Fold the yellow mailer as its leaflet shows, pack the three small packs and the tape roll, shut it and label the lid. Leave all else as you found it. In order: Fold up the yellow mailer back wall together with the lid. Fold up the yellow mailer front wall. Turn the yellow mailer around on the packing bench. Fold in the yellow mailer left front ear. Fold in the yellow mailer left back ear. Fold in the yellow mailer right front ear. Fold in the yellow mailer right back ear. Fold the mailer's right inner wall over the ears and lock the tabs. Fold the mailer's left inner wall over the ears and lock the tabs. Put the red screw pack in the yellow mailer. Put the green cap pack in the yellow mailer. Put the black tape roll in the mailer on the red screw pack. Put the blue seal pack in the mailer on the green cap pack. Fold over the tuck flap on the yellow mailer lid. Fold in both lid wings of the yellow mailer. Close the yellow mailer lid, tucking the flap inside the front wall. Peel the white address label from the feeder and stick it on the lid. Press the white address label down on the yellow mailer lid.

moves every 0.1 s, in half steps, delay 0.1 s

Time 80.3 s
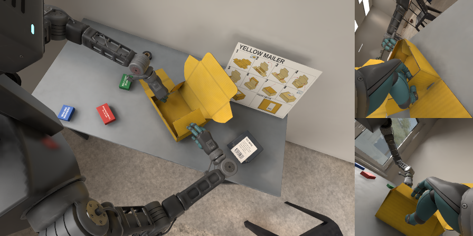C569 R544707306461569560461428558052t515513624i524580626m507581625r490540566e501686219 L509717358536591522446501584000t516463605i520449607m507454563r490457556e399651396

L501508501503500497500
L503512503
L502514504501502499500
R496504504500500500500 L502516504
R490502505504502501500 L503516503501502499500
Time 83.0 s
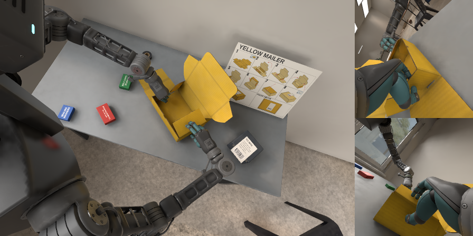C569 R543706308462569562463428558052t515513624i524580626m507581625r490540566e499687219 L511718359537590523447500585006t517469606i519443607m507454561r490457556e400651395

Lt499510500i498486500m500504510r500503507
Lt500502500m500501510r500502506
Lm500500510r500500504
Lm500499510
Lm499499510
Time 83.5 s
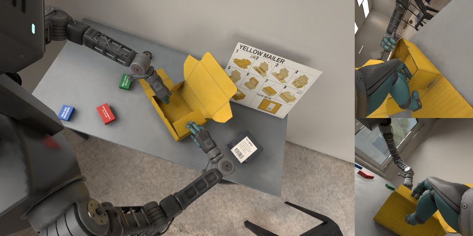C569 R543706308462569562462428558052t515513624i524580626m507581625r490540566e499687219 L511718359538590523447500585020t517478606i517429607m507458574r490459565e400651395

Lm499498506r500500501
Rm500496500 Lm500499499
L499498501m500501498
L492488503m500501498
L485472508499500501500m500500497
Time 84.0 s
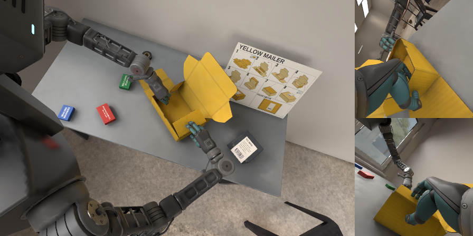C569 R542706308462569562463428558053t515513624i524580626m506581625r490540566e499687219 L510718359537590523447500585020t517478606i517429607m506457577r490459566e399651395

Rm500495500 L483454509499500504500
L488440508497500506500
L519446515497500506500
L559470530497500506500
L588486540496500504500
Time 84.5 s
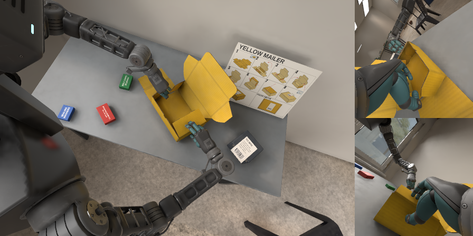C569 R542706308462569562463428558052t515513624i524580626m506581625r490540566e499687219 L513707363534592521447500585020t517478606i517429607m506457574r490459566e402647397

L594492543496500504500
Rm500495499 L569506531
L533528514
L503532503e510506493
L494518500500500500500
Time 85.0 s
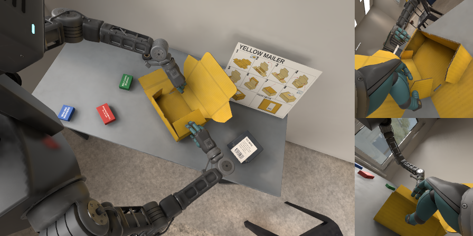C569 R542707308462569562462428558052t515513624i524580626m506581625r490540566e499687219 L527710370531593519447500585020t517478606i517429607m506457574r490459566e415649391

L499502501
hold
hold
hold
Rm500495500 L497502500t500497500i500503500
Lt500495500i500505500
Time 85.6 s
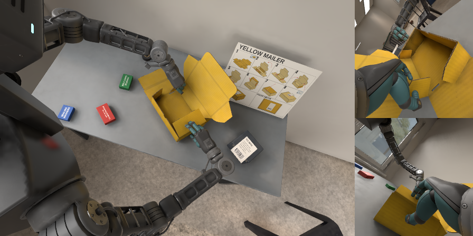C569 R542707308462569562462428558052t515513624i524580626m506581625r490540566e499687219 L527710370532593519447500585020t517478606i517429607m506457574r490459566e415648391

L499504501
L499504501i501505500
Lt501498500i501505500
L496502502i501505500
L497504503t500497500i500505500
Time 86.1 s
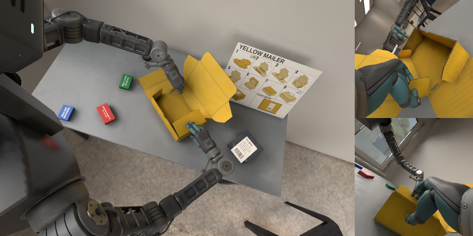C569 R542707308462569562462428558052t515513624i524580626m506581625r490540566e499687219 L527711370532593519447500585011t517472606i518437608m506457574r490459566e415649391

L497504503t500497500i500505500
Lt500496500i500505500
L496504502503498497500t500496500i501505500
Rm500494500 L486510498509498487500t500496500i501505500
L476518491515500478500t500497500i501505500
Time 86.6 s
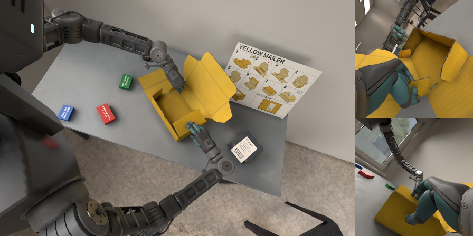C569 R542707308462569562462428558052t515513624i524580626m506581625r490540566e498687219 L526711371533592521447500585002t517467606i519444608m506457574r490459566e412649392

L467524489517500472500t500501500i500501500
Rm500495499 L468528487519500468500t501495498i501504497m500500499r500500499
L473530488519500468500t502487493i502511492m500500497r500500497
L475528488519500468500t503479488i503517487m500500497
Rm500496499 L483520492519500468500t504479486i503514489m500500497r500500497
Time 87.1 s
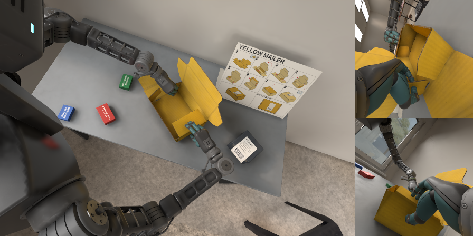C569 R542707308462569561462428558052t515513624i524580626m506579625r490540566e498687219 L520716368555576535447500585000t517465606i520451605m506455572r490459564e398655393

Rm500497499 L491512495520500467500t504477485i503517488m500500497r500500497
L497508497521500465500
L497508497520498464500t504477485i504517488m500500497r500500497
L499510499521498465500i504517487m500500497
Rm500498500 L496518499523498467500i504517486r500499497
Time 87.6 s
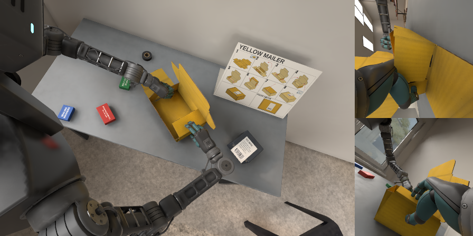C569 R542707308462569561462428558051t515513624i524580626m506579625r490540566e498687219 L520716368574550545447501585000t517465607i520451606m506454569r490459560e387670384

L491524498517498475500
Lm500500497r500499498
Rm500499500
hold
Rt500503500i500497500 Lr500499499
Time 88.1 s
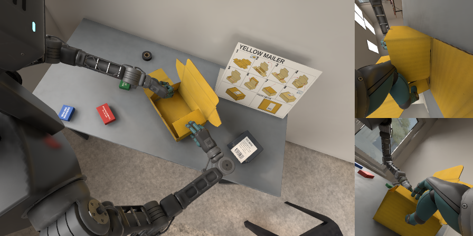C569 R543707308462569561462428558052t515513624i524580626m507579625r490540566e498687219 L521715369577542549447500585000t517465607i520451606m506453567r490458557e386673381

R490506502490500493500t500506500m500497500r500500499
R488510508477498487500t500508500i499496500m500496500r500500498
R486514512468498481500
R488514510467500480500t500499500i500499500m500499501r500500501
R488514508467500477500m499499501
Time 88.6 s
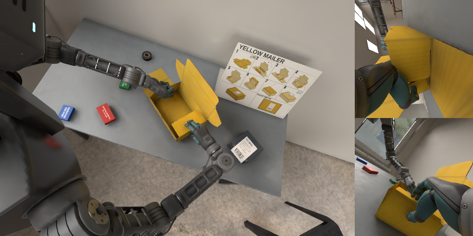C569 R542709310469582549455442568041t515521624i523576626m507577625r490540565e501685217 L521715368577542549447500585000t517465607i520451606m506453567r490457556e386673382

R487514505467500477500
R487510502475500485500i500499500
hold
Rm500498500
hold
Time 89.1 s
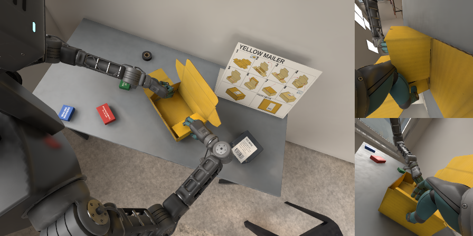C569 R542710311480593532449462577044t515517624i524576626m506577626r490540566e504683216 L521715369577542549447500585000t517465607i520451606m506453566r490457556e386673382

R493508493499500499500t500502500
R491508495491500495500t500506499i500497499m500496499r500500499
R491510498481500488500t501508499i500496499r500500498
R491510498474500484500i500496500m500496499
R491510498472500483500t500505499r500501498
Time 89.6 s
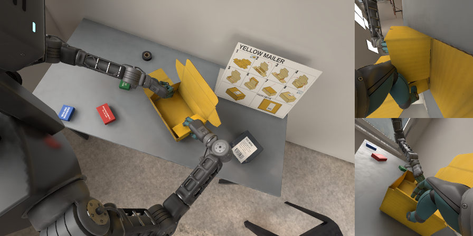C569 R542711311485596524447472580038t515521624i524574625m506574625r490540565e506682216 L521715369577542549447500585000t517465607i520451606m506453566r490457556e386673382

R491510498472500483500i500497500m500497500
R493514493472502483500r500500498
R497516486471502484500t500504500r500500499 L488528492
R501518482470500483500
R501520482477500487500
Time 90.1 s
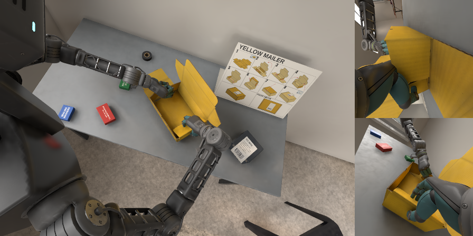C569 R542710311500600503446498584036t515524624i524574625m506576624r490541563e511678218 L521715369576542549447500585000t517465607i520451606m506453566r490457556e386673382

hold
Ri499496500r500500499
Lm500501498
hold
hold
R499524480491502498500r500500501
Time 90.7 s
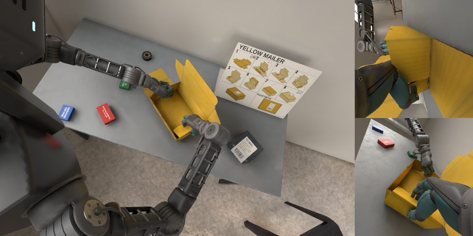C569 R542710311503600498445503584037t515525624i524576625m506577625r490541562e512678218 L521715369576542549446500584000t517465607i520451606m506453565r490457556e386673382

R499524480490500496500
hold
hold
R499526480
R499526480491502498500
R499526480490502496500
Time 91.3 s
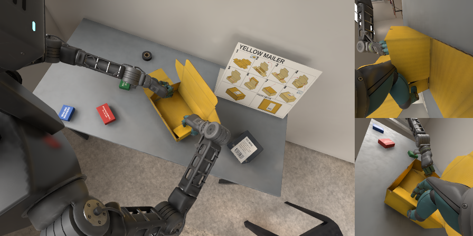C569 R542710311504600497445505583037t515525624i524576625m506577625r490541563e512678218 L521715369576542549446499584000t517465607i520451606m506453565r490457556e386673382

hold
R499528480
hold
hold
R499528480490500496500
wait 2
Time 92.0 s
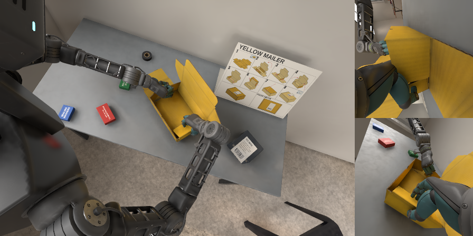C569 R542710311504600495445506583037t515525624i524576625m506577625r490541563e512678219 L521715369576542549446499584000t517465607i520451606m506453565r490457556e386673382

hold
R501530479494502497500
R502530477497502500500
R502528477500502503500
R502528477503500503500
R502528477504500504500
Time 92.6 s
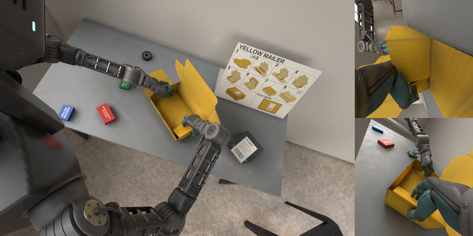C569 R542710311502600500445501584037t515525624i524576625m506578625r490541563e511678217 L521715369576542549446499584000t517465607i520451606m506453565r490457556e386673382

R502526477503502506500
R502526477503502506500
R501524479504500504500
R501524479504500504500
R499522480502500504500
